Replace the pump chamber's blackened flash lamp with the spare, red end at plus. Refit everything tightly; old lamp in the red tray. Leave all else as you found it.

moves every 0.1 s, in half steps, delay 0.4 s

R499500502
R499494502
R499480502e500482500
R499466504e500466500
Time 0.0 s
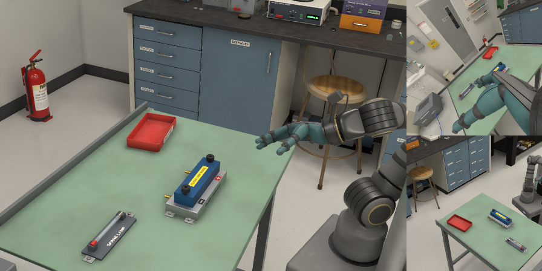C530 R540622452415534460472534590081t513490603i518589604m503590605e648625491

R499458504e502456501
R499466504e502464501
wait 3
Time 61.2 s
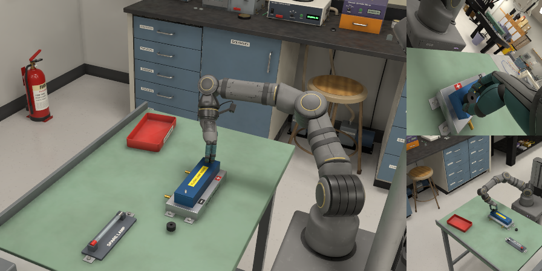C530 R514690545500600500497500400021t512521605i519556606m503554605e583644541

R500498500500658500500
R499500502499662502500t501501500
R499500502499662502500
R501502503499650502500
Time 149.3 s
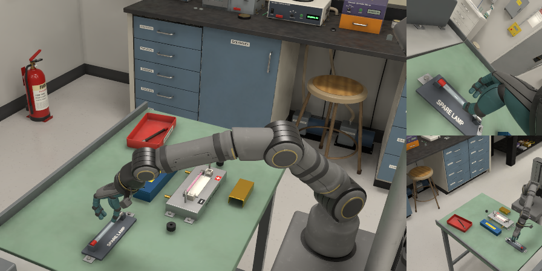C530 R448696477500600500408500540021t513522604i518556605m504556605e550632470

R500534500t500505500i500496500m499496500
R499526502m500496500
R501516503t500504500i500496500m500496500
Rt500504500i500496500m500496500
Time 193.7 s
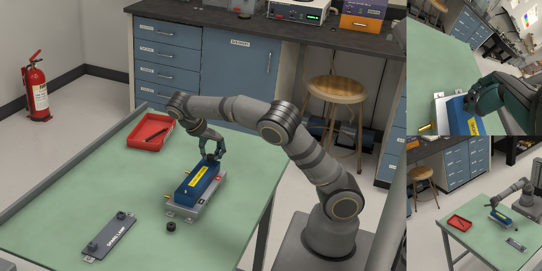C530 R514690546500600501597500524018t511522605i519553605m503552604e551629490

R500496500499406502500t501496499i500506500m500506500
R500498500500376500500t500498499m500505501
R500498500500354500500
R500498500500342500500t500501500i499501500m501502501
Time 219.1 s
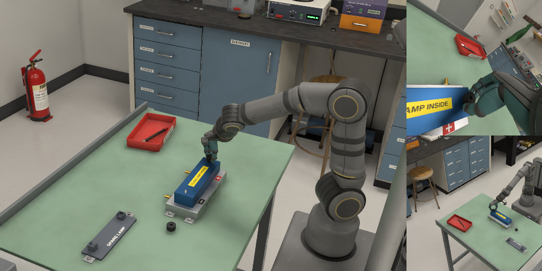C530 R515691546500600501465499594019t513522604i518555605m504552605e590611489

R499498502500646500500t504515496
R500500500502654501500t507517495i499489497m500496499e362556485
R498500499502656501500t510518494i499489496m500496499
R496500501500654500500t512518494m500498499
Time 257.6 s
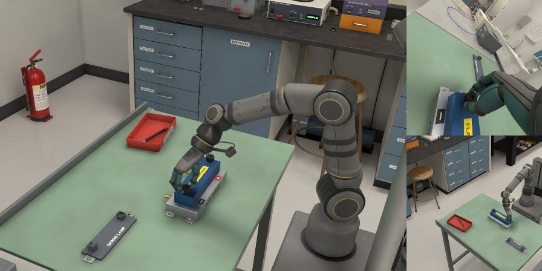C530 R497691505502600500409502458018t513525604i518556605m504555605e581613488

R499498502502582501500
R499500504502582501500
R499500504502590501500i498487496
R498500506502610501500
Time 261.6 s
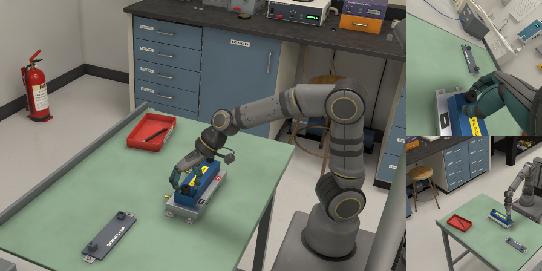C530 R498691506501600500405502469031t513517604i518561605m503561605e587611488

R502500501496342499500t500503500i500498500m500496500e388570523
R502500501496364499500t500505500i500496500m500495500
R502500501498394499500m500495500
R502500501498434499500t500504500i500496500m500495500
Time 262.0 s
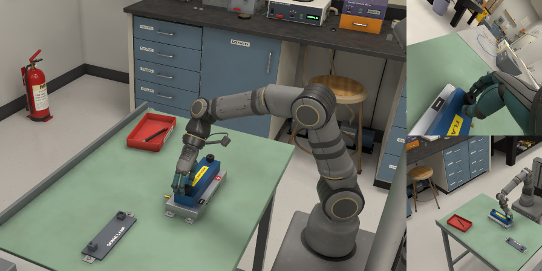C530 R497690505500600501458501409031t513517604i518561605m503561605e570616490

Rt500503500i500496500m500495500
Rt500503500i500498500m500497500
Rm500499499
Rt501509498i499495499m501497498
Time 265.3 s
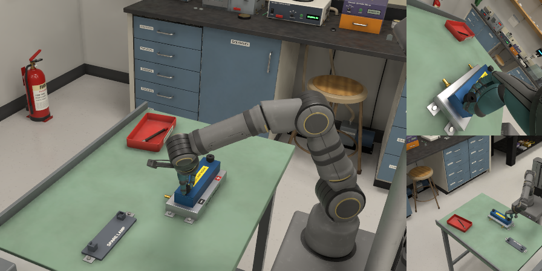C530 R497691505499600499526501596017t513523604i518554605m503552605e567617482

R501498504500510500500t504499500
R501498504500494500500t504498500i500502500m500503500
R499500504500470500500t503499500i500503500m500503500
R501500503498446499500t502497500i500504500m500505500
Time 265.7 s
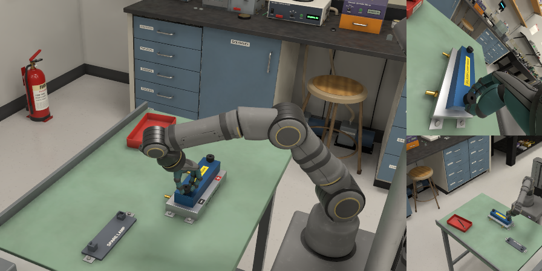C530 R497691505500600500582500557018t508523604i518554604m504552604e554626482

R499500502500414500500i500502500
R501498503500386500500t501497500i500501500
R499498502500366500500t500499500i500501500m500503500
R500498500500356500500i500502500
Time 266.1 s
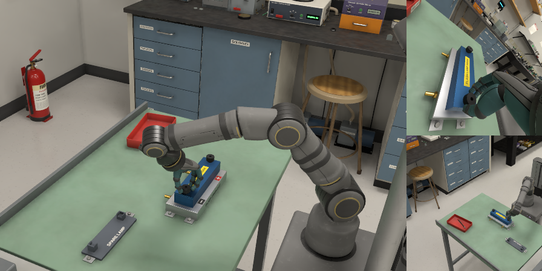C530 R497691505500600500579500561024t511519604i518557605m504555605e554626482

R500498500500354500500m500502501
R500498500500354500500t501501501i499501501m500500501
R500500500500368500500t501505501i499497501m500496501
R500500500500388500500m500495500
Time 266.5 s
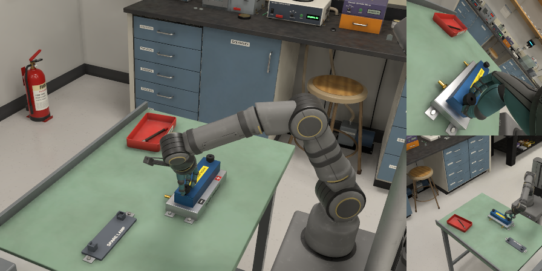C530 R497691506500600500530500595030t512517604i518559605m504559605e564619481

R500500500499422502500t500506500i500495500m500494500
R500498500499456502500t500506500i500494500m500494500
R499498502t500501500i500496500m500494500
Ri500499499m500494499
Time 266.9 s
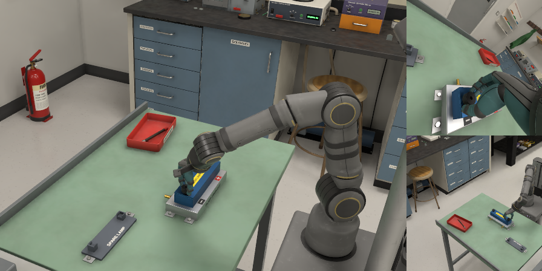C530 R497691506501600500455500589027t513519605i518559606m504559606e581612484

Rt500505499i500495499m500499499
Rt500514497i500491498m500498499
R500500500500510500500t501518495i500489497m500497498
R499500502500536500500m500496498
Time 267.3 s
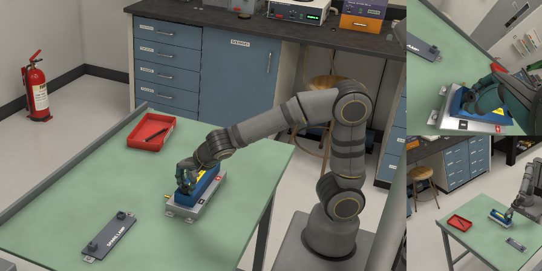C530 R497691505500600500433500574020t513521605i518556606m504552606e588611485

R499500502500572500500i499488496m500495498
R499500502500608500500
R499500502500634500500t504516495
R501498503500648500500t505517495
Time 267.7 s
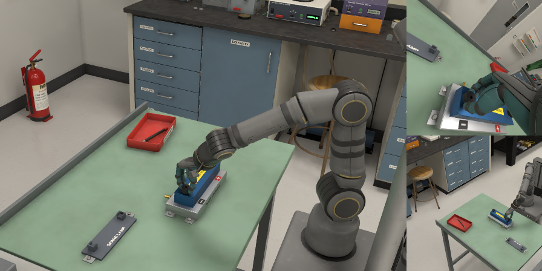C530 R497691505500600500435500576017t512523605i518555606m504552605e588611485

R499498502501654498500t508519494i499488496
R499498502501658498500t510521493i499487496m500496498
R497498501501650498500t512521493m500496498
R496500501501624498500t514520493
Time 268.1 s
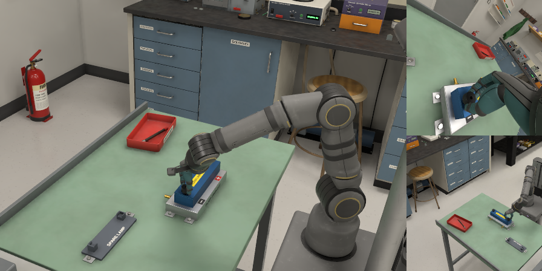C530 R497691505500600499486501599016t508524604i518553605m503550605e579613484

R495498503500590500500t517519493i498487495
R494498506500552500500t510517495m500497499
hold
hold
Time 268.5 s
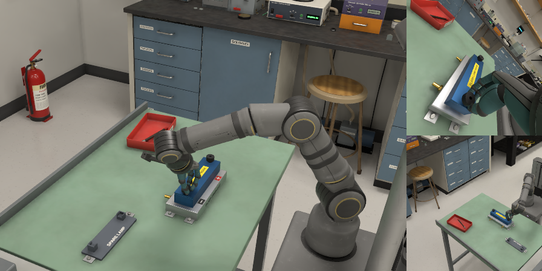C530 R498691505500600500564500577010t504528603i519552605m503548604e560621482

hold
R495498509499502502500
hold
hold
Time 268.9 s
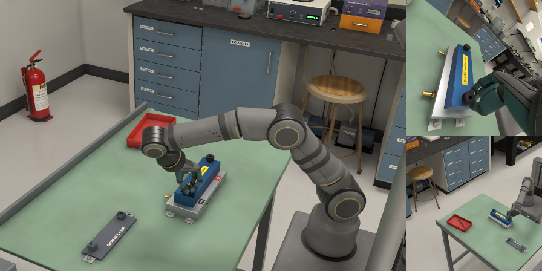C530 R498691504501600500584499554004t502533602i518552605m503547603e553627483

R499500504500500500500
hold
hold
hold
Ri499485496m501497500
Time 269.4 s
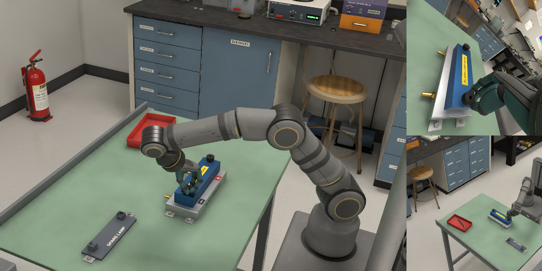C530 R498691505501600501585499553004t501533601i518552605m503547603e553627483

hold
Rt511513496i499485495
R495500509t510509498i499489496m500501500
R492498512t509497501i500500498m499510501
R492498512497500503500t509485503i500509500m499517502
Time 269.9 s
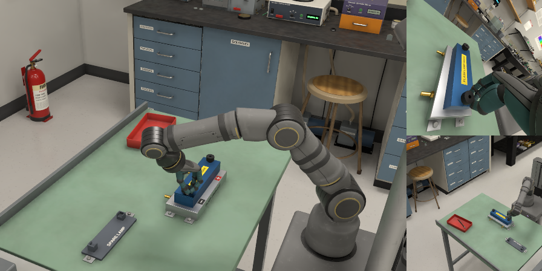C530 R498691504501600501585498553003t503533602i518552605m503545603e553627482

Rt509483503i500511500m500516502
Rt512483502i500511500
R498498506t509490500i500505500
Rt502497500
Rt499501500
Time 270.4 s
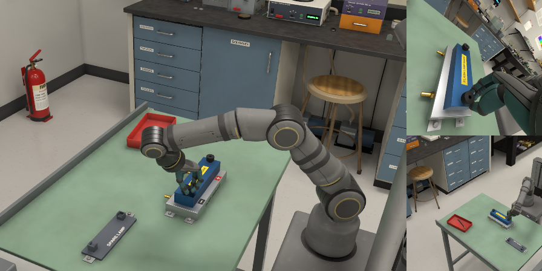C530 R498691504501600501585499553012t503529603i518554605m503553605e553627483

Rt497503500
hold
hold
Rt500499500m500501500
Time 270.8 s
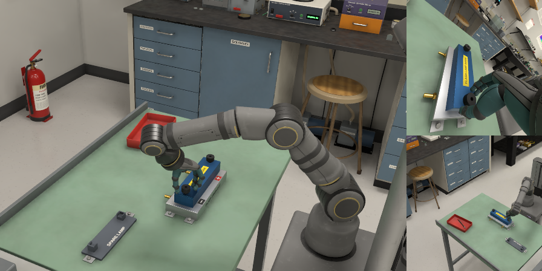C530 R497691505500600500585500553038t515513605i518564606m504563606e553627483

R499484502t500494500i500506500m500507500
R501464503t500488500i500511500m500512500
R504434501501496503500t500484500i500516500m500516500
R509412499504492506500t500482499i500517499m500517499
R516406497513474519500t500484498i500515498m500516499
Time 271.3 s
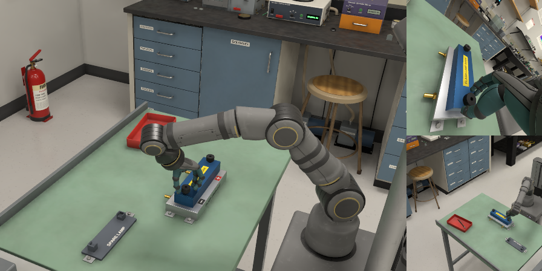C530 R497691505500600500585500553035t513515605i517564606m504563606e553627483

R523412495524450535500
R530424493533432548500t500495499
R534432492537422556500
R533438494535424553500
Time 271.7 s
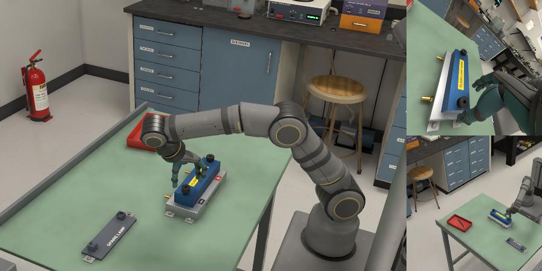C530 R498682505499600500584501554067t513500605i518580606m504579606e555625483

R533444494532430550500
R528452497528438543500
R524462497524448537500
R520470498520458530500
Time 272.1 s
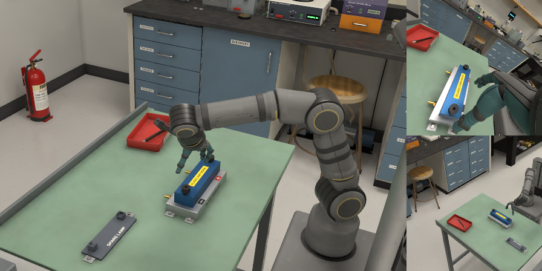C530 R501669505475596511562507578081t513489603i518589604m504590605e576614482

R515476499515468524500
R509484499510480516500
hold
R499496502501496503500
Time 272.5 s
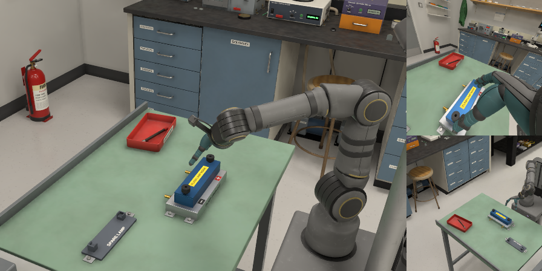C530 R505661504447584512528504596081t513489603i518589604m504590605e600611487

R499500502
hold
hold
hold
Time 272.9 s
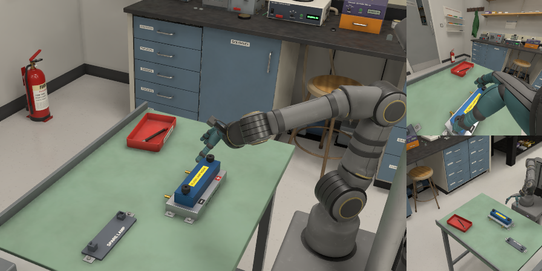C530 R506657503436577509514500599081t513489603i518589604m504590605e610612490

hold
hold
hold
hold
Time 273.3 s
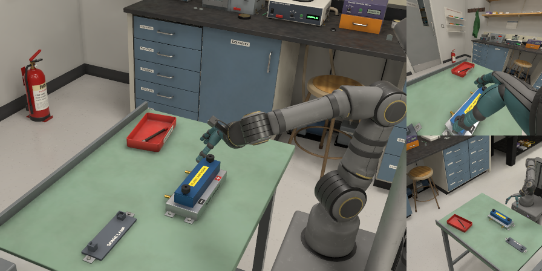C530 R506657503436577509513500599081t513489603i518589604m504590605e611613490

hold
hold
hold
hold
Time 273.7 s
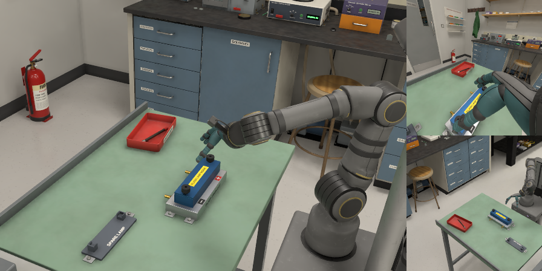C530 R506657503436577509514500599081t513489603i518589604m504590605e610612490

hold
hold
hold
hold
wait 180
done
